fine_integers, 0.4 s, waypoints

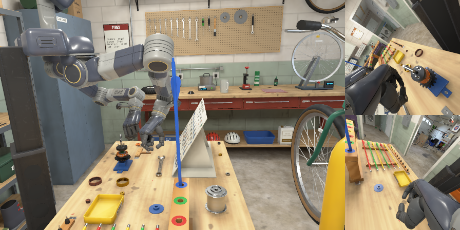R 287 -334 1015, 1 -26 -97, -100 -4 0, 4, tips 18 33 106, 18 61 108, 7 44 74, -10 40 66, -21 39 60. L 304 -106 988, 7 -22 -97, 80 59 -7, 0, tips 18 -37 106, 19 -53 108, 7 -44 68, -10 -41 61, -22 -40 55. Base. Camera -156 -1100 1393, 55 79 -26, 82 -58 -3
28669,-33410,101542,21249,-20432,2780,443,1776,3311,10620,1813,6127,10768,667,4382,7396,-1015,4003,6623,-2133,3897,5967,30381,-10637,98765,13280,26507,-2485,0,1751,-3687,10619,1907,-5340,10776,672,-4386,6803,-994,-4099,6063,-2160,-4017,5464,0,0,0

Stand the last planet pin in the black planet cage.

28669,-33412,101551,21248,-20432,2781,467,1783,3318,10620,1833,6114,10763,665,4389,7413,-1023,4010,6565,-2100,3893,5970,28120,-10850,99357,17054,24657,-3075,0,1769,-3869,10547,1935,-5169,10695,666,-4386,6824,-1009,-4094,6108,-2127,-4015,5452,13,-2,0
